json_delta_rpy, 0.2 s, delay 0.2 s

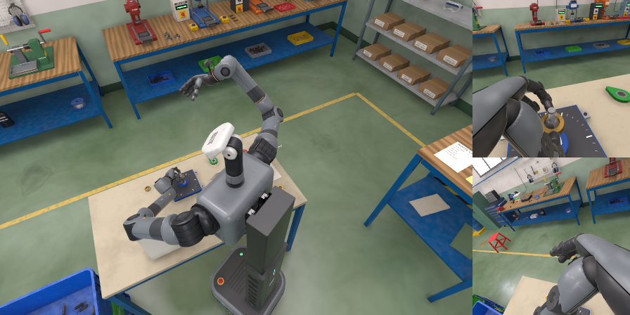R 519 -237 639, 13 84 -52, 92 -30 -24, 96, tips 17 -13 122, 29 106 123, 6 107 125, -18 107 121. L 567 -90 93, -19 -52 -83, -92 38 -3, 19, tips 18 -22 108, 26 -69 109, 6 -45 64, -14 -43 57. Base. Camera -315 409 1415, 41 -48 -77, -78 -62 -4

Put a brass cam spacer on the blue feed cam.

{"left": {"position": {"x": -0.3, "y": -0.1, "z": -12.1}, "grip": 0.04, "thumb": {"thumb_x": 0.1, "thumb_y": 1.0, "thumb_z": 0.0}}}
